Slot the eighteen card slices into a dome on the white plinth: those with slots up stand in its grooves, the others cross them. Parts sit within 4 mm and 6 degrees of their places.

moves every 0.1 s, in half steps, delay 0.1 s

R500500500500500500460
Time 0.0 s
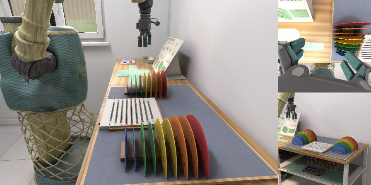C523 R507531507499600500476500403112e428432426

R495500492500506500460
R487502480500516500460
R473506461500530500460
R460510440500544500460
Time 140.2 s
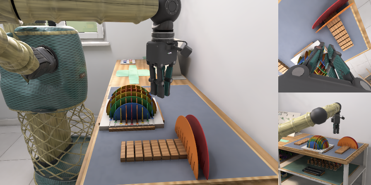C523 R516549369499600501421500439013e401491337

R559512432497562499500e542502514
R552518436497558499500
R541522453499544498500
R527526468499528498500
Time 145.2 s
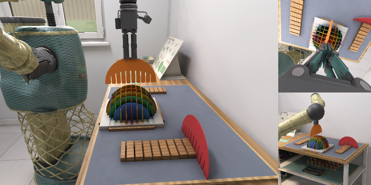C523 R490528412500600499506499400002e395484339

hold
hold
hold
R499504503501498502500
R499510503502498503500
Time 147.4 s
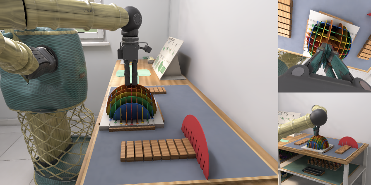C523 R490555411499600500507500400002e397493335

R501498502500500500507
R501500502500500500500
hold
hold
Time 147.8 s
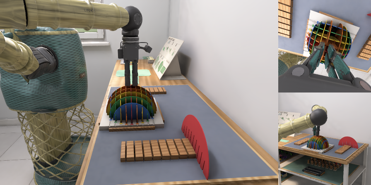C523 R490555411498600500507500400013e397493335

hold
R506478494500506500500
R516462480500516500500
R536466453500536500500e498496501
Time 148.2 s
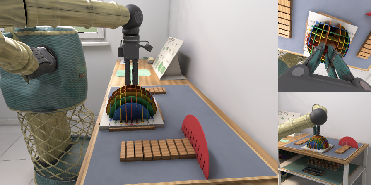C523 R491552410498600500503500400013e397493336

R556482428500554500500e506502501
R568492414500562500500e509500504
R570496413499564498500e513496506
R569498415497566499500e520494509
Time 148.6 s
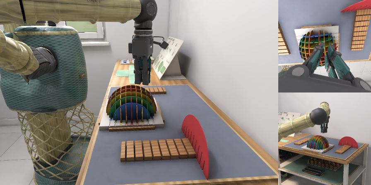C523 R503548394498600501464501407013e398492336

R569500415497566499500e525494510
R568504414496564498500e528496511
R570504413496564498500
R570506413499566498500
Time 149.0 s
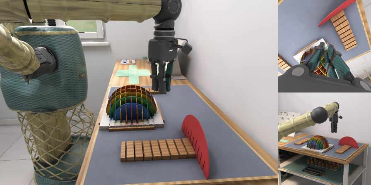C523 R518548375499600501425499434013e403491338

R569508415499566498500e541498516
R567512419496562498500e544502517
R561516425496556498500e545504519
R549520443496544498500
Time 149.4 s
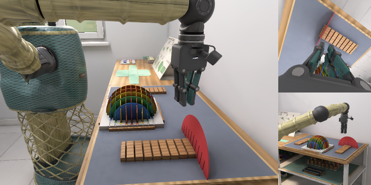C523 R533551357499600501403499476013e412490342

R530526462499530498500
R515520483499514498500
R504514495
R499506503
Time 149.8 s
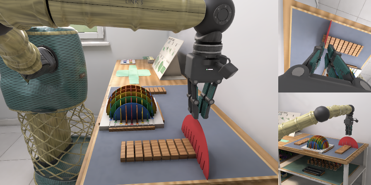C523 R539555350499600501400499495013e419492344

hold
hold
hold
R502512499
R502522499
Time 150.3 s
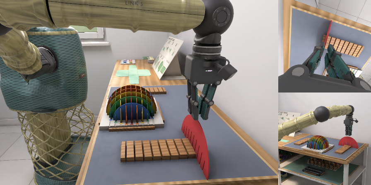C523 R539556350500600500400500494013e418492344

R500522500
R500514500
R498506501
hold
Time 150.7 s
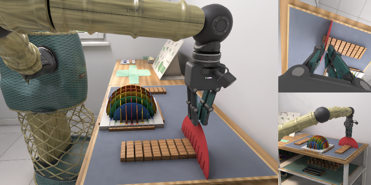C523 R539560350500600500400500494013e419493344

R498500501
R498500501500500500487
hold
hold
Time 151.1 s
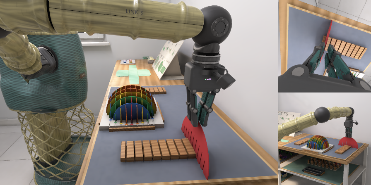C523 R538561350500600500400500494012e419493344

hold
hold
hold
R501470502e498496501
R499440503e496484505
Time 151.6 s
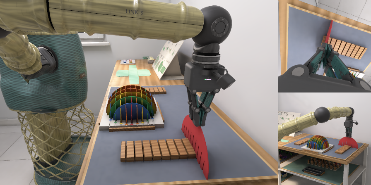C523 R538560350500600500400500494002e419493344

R492408510500494500500e489470509
R483392522500486500500e481462512
R466394540498470501500e471464507
R450408560498454501500e461470499
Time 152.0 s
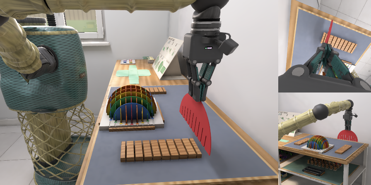C523 R536540352500600500401500487002e416488345

R439428572500444500500e454480491
R435444580501438502500e455488489
R433460581501436502500e459494488
R433470581501438502500e461498487
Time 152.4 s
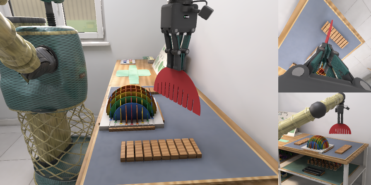C523 R523526368501600499415500447002e407483344

R433478581501438502500e466500488
R433484581501436502500e471504488
R434494582499436503500e475508487
R433498581501436502500e478510488
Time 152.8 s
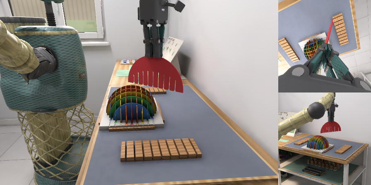C523 R508521385501600499449500414002e398483341

R433502581501436502500e480508491
R435506580501438502500e486508492
R448510564502448503500e491508494
R464514547502460503500e497508495
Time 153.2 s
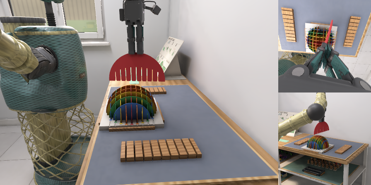C523 R496521400501600499487499401002e394484339

R478522528501478502500e500510496
R490524514
R497520507
R499512503
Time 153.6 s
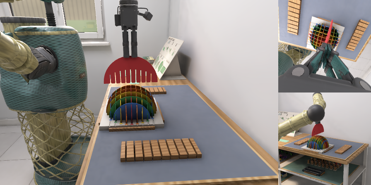C523 R490526406500600500506500400002e393486338

R498506501
R498502501
hold
R501500502
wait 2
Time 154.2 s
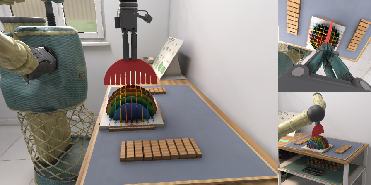C523 R490527406500600500506500400002e393487337

hold
R501504502501500502500
R501512502
R500522500
R498530501
R500538500500498500500
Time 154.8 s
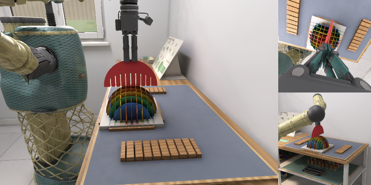C523 R490530407499600500506500400002e393487337

R502544499e505520492
R500546500e504522491
R500546500e505520492
R498546501
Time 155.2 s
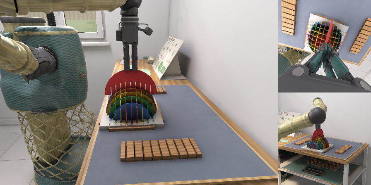C523 R490539406499600500507500400002e394491335

R499546503
R500546500
R500544500
R500532500
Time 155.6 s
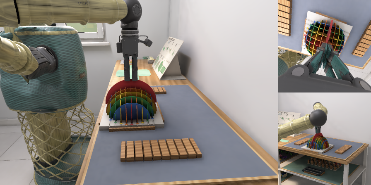C523 R490550406499600500507500400002e394494334

R499520503
R499508503
hold
hold
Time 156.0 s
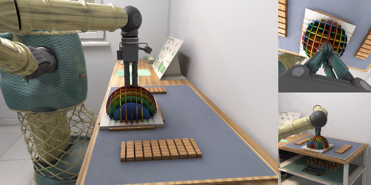C523 R490555406499600500507500400002e394496333

hold
R500500500498500501510
R500500500498500501507
hold
hold
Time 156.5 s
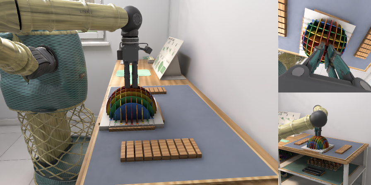C523 R490555406499600500507500400013e395496334

hold
hold
R501474502e500500500
R501448502500500500540
R499428503500500500540
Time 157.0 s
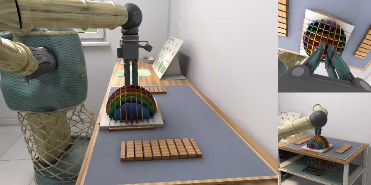C523 R490551406499600500507500400013e395496334

R499414503500500500540
R498408501500500500540e496470512
R498410501500500500540e499472513
R501424502500500500540e501474513
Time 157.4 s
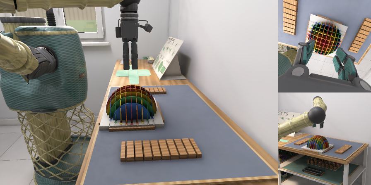C523 R490533406499600500507500400079e393490336

R501438502500500500521
R501460502
R500480500
hold
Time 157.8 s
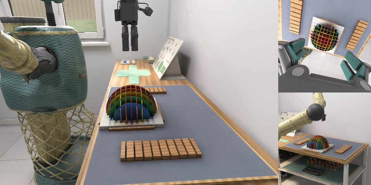C523 R490521406499600500506500400112e393485338

hold
hold
hold
hold
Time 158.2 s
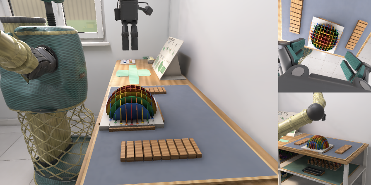C523 R490521406499600500507500400112e393484338

hold
hold
hold
hold
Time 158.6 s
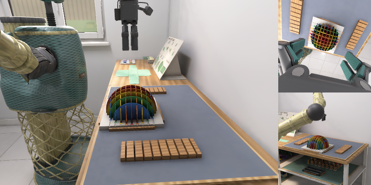C523 R490521406499600500507500400112e393484338

done
